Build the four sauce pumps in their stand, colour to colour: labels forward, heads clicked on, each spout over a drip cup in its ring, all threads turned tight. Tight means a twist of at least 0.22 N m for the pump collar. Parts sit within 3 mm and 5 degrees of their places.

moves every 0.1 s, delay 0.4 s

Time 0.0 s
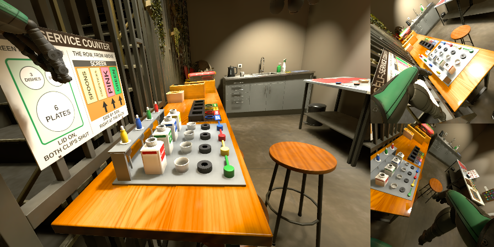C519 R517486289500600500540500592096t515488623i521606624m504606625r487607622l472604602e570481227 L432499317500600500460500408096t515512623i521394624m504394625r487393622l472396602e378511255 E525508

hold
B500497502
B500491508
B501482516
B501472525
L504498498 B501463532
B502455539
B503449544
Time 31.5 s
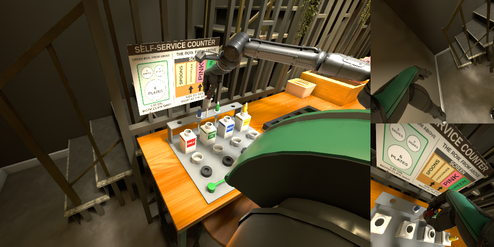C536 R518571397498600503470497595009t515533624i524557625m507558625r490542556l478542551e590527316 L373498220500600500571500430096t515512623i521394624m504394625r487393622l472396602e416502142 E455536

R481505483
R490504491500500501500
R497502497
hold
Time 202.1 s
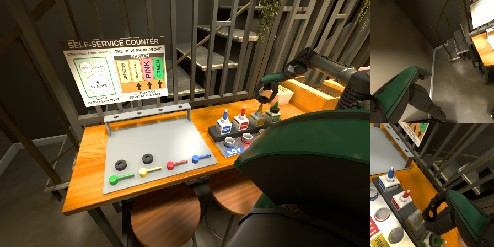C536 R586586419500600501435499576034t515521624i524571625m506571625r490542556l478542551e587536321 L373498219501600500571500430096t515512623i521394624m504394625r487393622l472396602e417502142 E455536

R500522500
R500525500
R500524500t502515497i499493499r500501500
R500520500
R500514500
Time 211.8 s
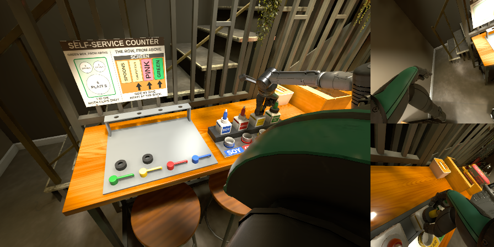C536 R586603419501600501557499582047t515515624i524577625m506578626r490541559l478540553e588530319 L373498219500600500571500430096t515512623i521394624m504394625r487393622l472396602e416502142 E455536

R501500500500466501500r500500502e503521499
R500500500500466501500l500500502
R499500501500466501500t500505500i500496500m500495500l501499502
R499500501500465500500i500495500
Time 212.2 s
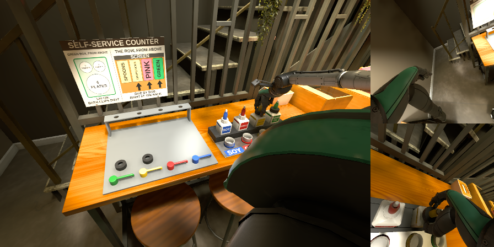C536 R587603418500600500502500600047t515516624i524577625m506578626r490540564l478540557e592527314 L373498219501600500571500430096t515512623i521394624m504394625r487393622l472396602e417502142 E455536

R499499500501475500500t500505500i500495500m500494500
R499500500501502500500t500504500i500495500m500494500
R501500499500525499500t500499500i500495500m500494500
R501499499500533499500t500502500i500499500m500499500
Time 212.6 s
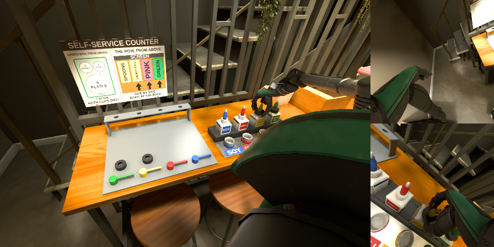C536 R587603419499600500454500589042t515518624i524575625m506576626r490540566l479539559e590536317 L373498219500600500571500430096t515512623i521394624m504394625r487393622l472396602e416502142 E455536

R500499499501534500500t501509498i499499499m500498498r500500499l500500499
R500500500501534500500t502516497i499497499m500496498r500500497l500500497
R499500501500534500500t502516497i499494499m500493497l501500497
R498499501500534500500i499493499m499491498r500500497
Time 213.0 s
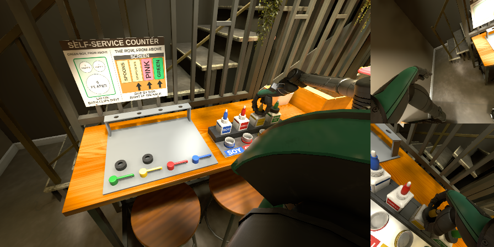C536 R587603419500600500468500595037t515518625i524570626m506571626r490540566l479539559e592534316 L373498219501600500571500430096t515512623i521394624m504394625r487393622l472396602e417502142 E455536

R500499501501534500500i499492499r500500497l501501497
R501499501501541500500
R501499501501550500500m500492497r500500497l500500498
R501500501501555499500r500500497l500500498
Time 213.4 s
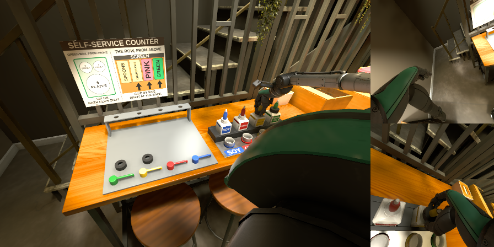C536 R586603418500600500511500599035t515522624i524571625m507572625r490540563l479539557e592529314 L373498219500600500571500430096t515512623i521394624m504394625r487393622l472396602e417502142 E455536

R501500501501556499500t502513498i499494499m500493498
R500500500500551499500t501506499i500498499m500497499r500501500
R501500500500542499500t500500499i500501500m500501500r500500502l500500501
R501501499500517500500t500499500i500501500m500501500
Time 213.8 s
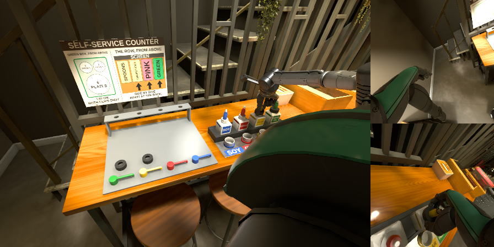C536 R586603419500600501568500573034t515521624i524570626m506571626r491540560l479539554e589529319 L373498219500600500571500430096t515512623i521394624m504394625r487393622l472396602e417502142 E455536

R500501499499487500500t500499500i500502500m500502500
R500499498499464500500t501498500i500503500m500502500
R500499498499451500500t501497500i500504500m500504500e531466471
R500500498499445501500t500496500i500505500m500505500r500500502l500500502
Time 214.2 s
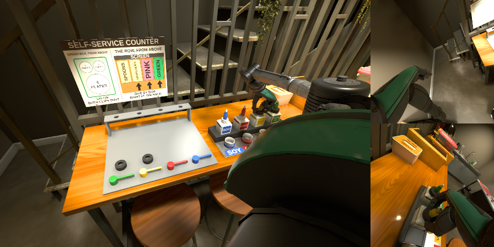C536 R587603419501600501599499516037t514520624i524571626m506572626r491540560l479540553e577543329 L373498219501600500571500430096t515512623i521394624m504394625r487393622l472396602e417502141 E455536

R499501499499444501500r499501504l500500503
R499500500500450501500t500500501l500500503
R500499500500459501500r500500503l500500503
R501499500500464501500t500501500r500500502
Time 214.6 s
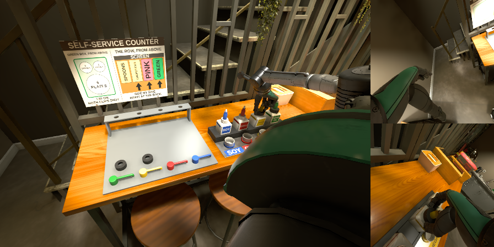C536 R586603419501600500568499573045t515516624i524576626m506576626r491540561l479540554e588531320 L373498219500600500571500430096t515512623i521394624m504394625r487393622l472396602e416502142 E455536

R501499501500466501500l500500502
R501499501500467501500
R500500500500466500500
R499500500500465500500t500503500i500496500m500496500
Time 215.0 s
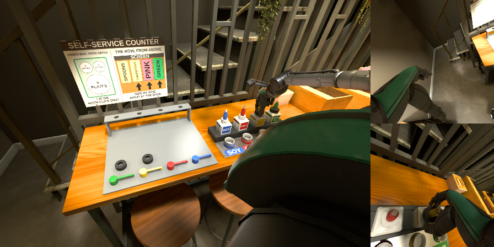C536 R586603418500600500516500599047t515516625i524578626m506578626r490540565l479539558e591527315 L373498219501600500571500430096t515512623i521394624m504394625r487393622l472396602e417502142 E455536

R499500500500465501500t500505500i500495500m500494500
R499499501500471501500i500495500m500494500
R499500501500496500500t500504500i500494500m500494500
R500500500500522499500t500501500i500494500m500494500
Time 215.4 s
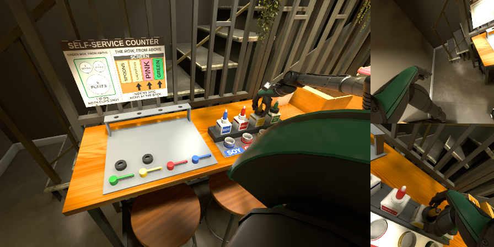C536 R587603419500600500467500595047t515516624i524578626m506578626r490540566l478539559e592533315 L373498219501600500571500430096t515512623i521394624m504394625r487393622l472396602e416502142 E455536

R501499498501533499500t500499500i500499500m500494500
R500499498501534500500t501503499i500498499m500498499e512486484
R500499500501534500500t502509499i499496499m500497498r500500499l501500499
R499500501501534500500t502515498i499493499m500495498r500500497l501500497
